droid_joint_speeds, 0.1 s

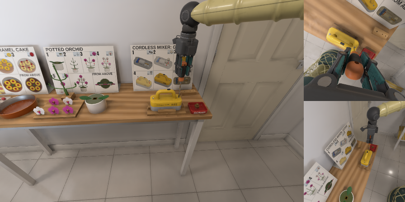R joints 134 24 58 91 -51 -80 28, 752 -42 240, 1 1 -100, 41 -91 0, 30. Torso joints 504. Camera 135 13 516, 78 12 -61, 16 -99 0

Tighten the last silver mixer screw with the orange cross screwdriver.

[0.25, -0.16, -0.39, 0.05, 0.27, 0.26, 2.00, 0.81, 0.017]
